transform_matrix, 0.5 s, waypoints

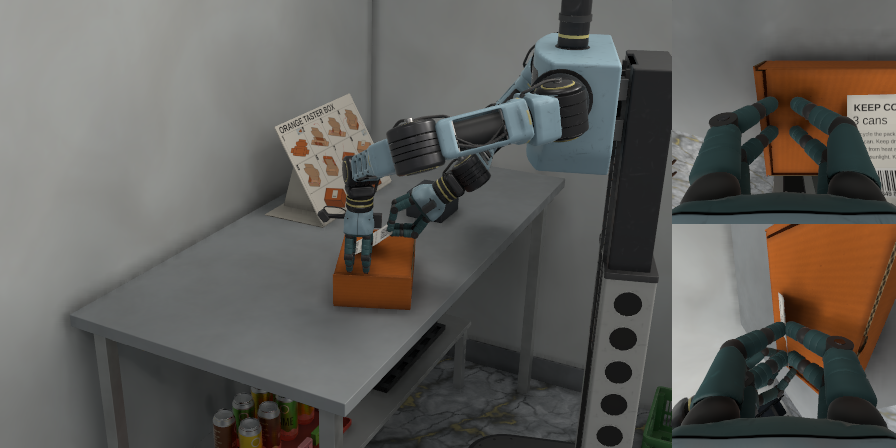R 413 -4 146, 78 8 -62, -62 -3 -78, 0, tips 18 -4 129, 19 7 129, -19 10 128, -19 -2 128. L 470 108 95, 1 0 -100, 10 -100 0, 12, tips 19 14 131, 19 -14 131, -19 -14 132, -19 14 131. Base. Camera 126 1829 922, 21 -90 -38, -98 -22 0
right matrix: 0.083 -0.620 0.780 0.413 -0.996 -0.030 0.081 -0.004 -0.027 -0.784 -0.620 0.146; gripper: 0.000; thumb: 0.018 -0.004 0.129; index: 0.019 0.007 0.129; middle: -0.019 0.010 0.128; ring: -0.019 -0.002 0.128
left matrix: 0.995 0.098 0.012 0.470 0.098 -0.995 0.003 0.108 0.012 -0.001 -1.000 0.095; gripper: 0.012; thumb: 0.019 0.014 0.131; index: 0.019 -0.014 0.131; middle: -0.019 -0.014 0.132; ring: -0.019 0.014 0.131
base: 0.000 0.000 0.000

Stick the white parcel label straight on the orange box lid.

right matrix: 0.084 -0.621 0.779 0.402 -0.996 -0.032 0.082 -0.005 -0.027 -0.783 -0.621 0.115; thumb: 0.018 0.003 0.126; index: 0.019 -0.007 0.122; middle: -0.019 0.000 0.124; ring: -0.019 0.009 0.122
left matrix: 0.995 0.097 0.001 0.470 0.097 -0.995 0.006 0.108 0.002 -0.006 -1.000 0.091; gripper: 0.024; thumb: 0.018 0.020 0.133; index: 0.019 -0.020 0.133; middle: -0.019 -0.014 0.131; ring: -0.019 0.015 0.131
